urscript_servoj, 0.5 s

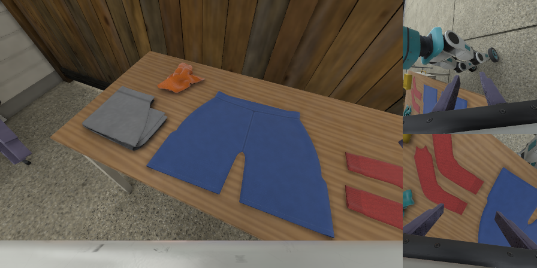R joints -38 87 53 100 90 -104 8, 350 -531 1026, 0 0 -100, 0 100 0, 128. L joints 86 70 -94 66 122 -115 -14, 342 439 984, -50 -49 -72, 9 79 -60, 50. Torso joints 395. Base. Head 0 55. Camera 143 0 1353, 58 0 -81, 0 -100 0
servoj([-0.6692, 1.5133, 0.9197, 1.7513, 1.5712, -1.8221, 0.1397]) # right
rq_move(0) # right
servoj([1.4999, 1.2201, -1.6410, 1.1561, 2.1314, -2.0146, -0.2489]) # left
rq_move(156) # left
set_torso([0.395])
set_base([0.000, 0.000, 0.0000])
set_head([0.0008, 0.9521])

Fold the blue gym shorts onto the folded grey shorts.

servoj([-0.6679, 1.5126, 0.9211, 1.7545, 1.5704, -1.8256, 0.1420]) # right
servoj([1.5024, 1.2336, -1.6384, 1.1752, 2.1306, -2.0091, -0.2461]) # left
set_base([0.069, -0.006, -0.1726])
